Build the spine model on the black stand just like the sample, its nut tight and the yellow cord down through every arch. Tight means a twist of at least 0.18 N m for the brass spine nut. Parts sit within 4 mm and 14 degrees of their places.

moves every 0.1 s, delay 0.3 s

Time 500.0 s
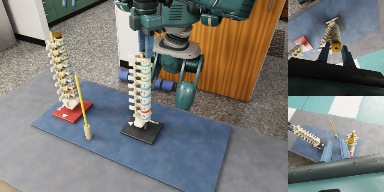C537 R437562459504569428400500495021e403564554 L503584417500600500560500420033e572552433

L500500500500445500500e502489504
L500501500500445500500
L500500500500445500500
L500500500499445500500
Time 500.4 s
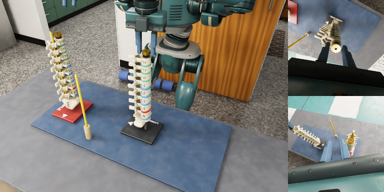C537 R437562459504569428400500495021e403564553 L503583417500600500598500479033e573547435

L500500500499444500500
L500499500500445500500e501491504
L500500500500445501500
L500500500499445500500
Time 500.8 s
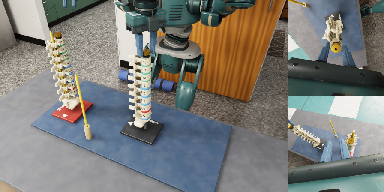C537 R437562459504569428400500495021e403564554 L503583417500600500575500566033e574543436

L500500500499445500500
L500500500500445500500e500491505
L500500500500445500500
L500500500499445500500
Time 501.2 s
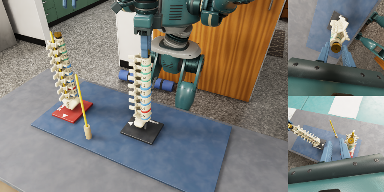C537 R437562459504569428400500495021e403564554 L503583417500600500502500600033e574540438

L500500500499445500500
L500500500500445500500
L500499500500445500500
L500500500499445500500
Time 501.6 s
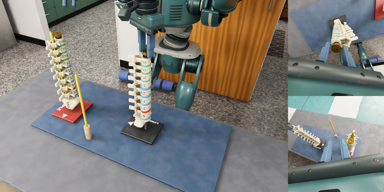C537 R437562459504569428400500495021e403564553 L503583417500600500435500576033e574537439

L500500500499445500500
L501500500500445500500
L500500500500444500500
L500500500499445500500
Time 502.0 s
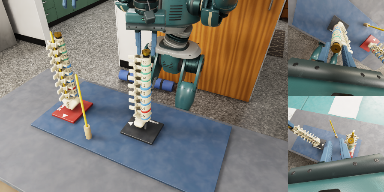C537 R437562459504569428400500495021e403564553 L503583417500600500400500493033e573533442

L500500500499445500500e497488509
L500500500500445500500
L500500500500445500500
L500500500500457500500
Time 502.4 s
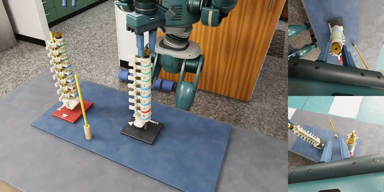C537 R437562459504569428400500495021e403564553 L503583417500600500438500421033e572529445

L500499500500479500500
hold
hold
L500500499500501500482
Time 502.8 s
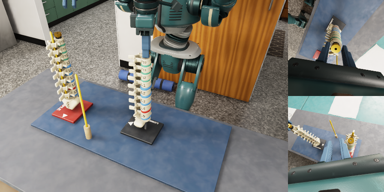C537 R437562459504569428400500495021e403564553 L503583417500600500494500400033e571526447

hold
hold
hold
hold
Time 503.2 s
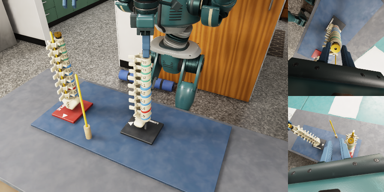C537 R437562459504569428400500495021e403564553 L503583417500600501493501400024e571526447

hold
L500501499499512500500
L500501499500534500500
L500501499500550500500
L500501500500555500500
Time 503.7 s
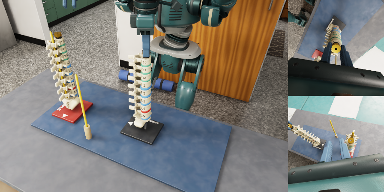C537 R437562459504569428400500495021e403564553 L503583417500600501491501400024e571526447

L500501500501555500500e503508494
L500501500501555500500
L500501500501555500500
L500501500501555500500
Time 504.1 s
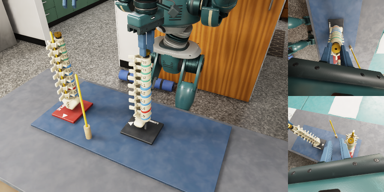C537 R437562459504569428400500495021e403564553 L503583417500600500427500432024e573530444

L500501500501555500500
L500501500501555500500
L501501500501556500500
L501501500500555500500e501507496
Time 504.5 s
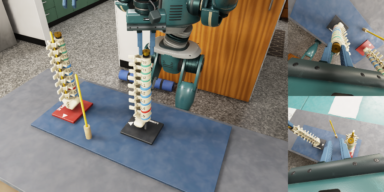C537 R437562459504569428400500495021e403564553 L503583417500600500402500518024e574535441

L501501500500555500500
L501501500501555500500
L501501500501555500500
L501501500500555500500
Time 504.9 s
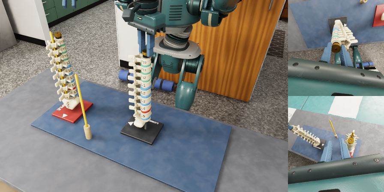C537 R437562459504569428400500495021e403564553 L503583417500600500447500585024e574538439

L501501500500556500500e500505497
L501501500501555499500
L501501500501555499500
L501501499501555500500
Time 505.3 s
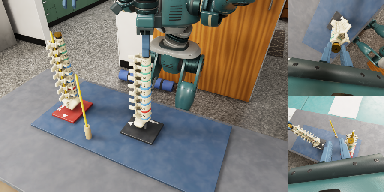C537 R437562459504569428400500495021e403564553 L503583417500600500527501596024e574542437

L501501499501555500500
L501501499500555500500
L500501499500555500500e499504498
L500501499500555500500
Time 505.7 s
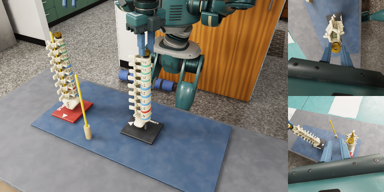C537 R437562459504569428400500495021e403564553 L503583417500600500589500545024e574545435

L500500499500555500500
L500500499500555500500
L500500499500555500500
L500500499500556500500
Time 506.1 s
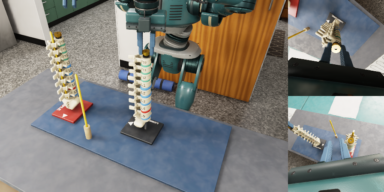C537 R437562459504569428400500495021e403564554 L503584417500600500597500474024e574547435

L500500499500543500500
L499500500500521500500
hold
hold
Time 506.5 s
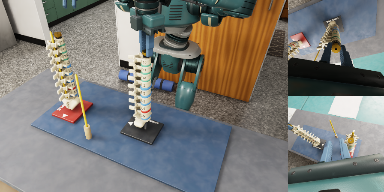C537 R437562459504569428400500495021e403564554 L503584417499600500548500412024e573550433

hold
L499500500500500500510
hold
L500500500
hold
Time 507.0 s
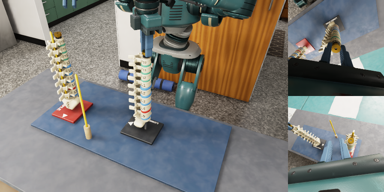C537 R437562459504569428400500495021e403564554 L503584417499600500538500408025e573551433

L501500500500487500500
L500500500500465500500e500493502
L500500500500450500500
L500500500500446500500
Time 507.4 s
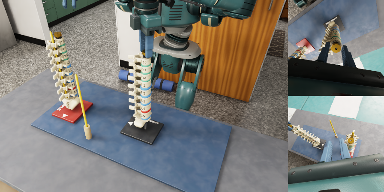C537 R437562459504569428400500495021e403564554 L503584417499600500541500409034e573551433

L500500500500445500500
L500500500500445500500
L500500500500445500500e501492503
L500500500500445500500
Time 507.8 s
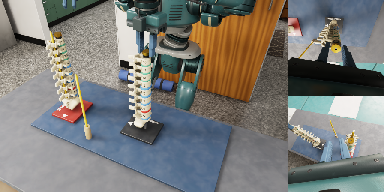C537 R437562459504569428400500495021e403564553 L503584417500600500591500459034e573548434

L500500500500445500500
L500500500499444500500
L500500500499445500500
L500500500500445500500e501491504
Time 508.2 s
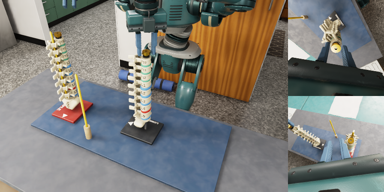C537 R437562459504569428400500495021e403564553 L503584417500600500595500530034e574546435

L500500500500445500500
L501500500500445500500
L500500500499445500500
L500500499499444500500
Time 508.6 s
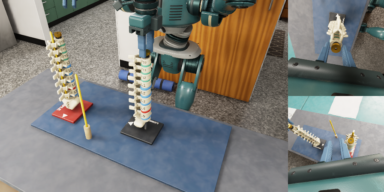C537 R437562459504569428400500495021e403564553 L503584417500600500532500595034e574542437

L500500500499445500500e500490505
L500500500500445500500
L500500500500445500500
L500500500499445500500
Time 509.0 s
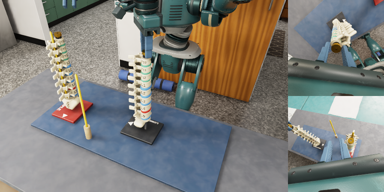C537 R437562459504569428400500495021e403564553 L503584417500600500451500587034e574539438

L500499500499445500500e500489507
L500499500499445500500
L500500500500445500500
L500501500500445500500
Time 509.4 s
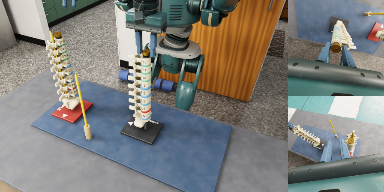C537 R437562459504569428400500495021e403564554 L503584417500600500403500524034e574535441

L500500500499445500500
L500500500499445500500e498488509
L500500500499445500500
L501500500500445500500
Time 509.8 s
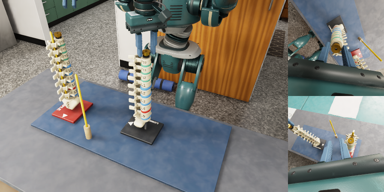C537 R437562459504569428400500495021e403564553 L503584417500600500417500444034e573531443

L500500500500457500500
L500499500500479500500
hold
hold
